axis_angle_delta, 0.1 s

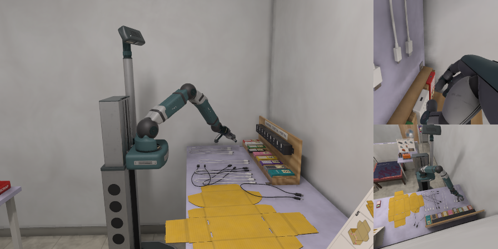R 615 493 84, 80 1 -61, 2 100 5, 11, tips 18 28 106, 18 65 108, 6 43 75. Base. Camera 285 -1303 580, -2 98 -20, 100 1 -3

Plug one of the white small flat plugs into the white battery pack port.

position: -0.8 2.9 -1.0; rotation: -0.54 -0.27 0.80 4.4; gripper: 1.1; thumb: 0.0 0.0 0.0; index: 0.0 0.1 0.0; middle: 0.0 0.0 0.0
base: 0.0 0.0 0.0
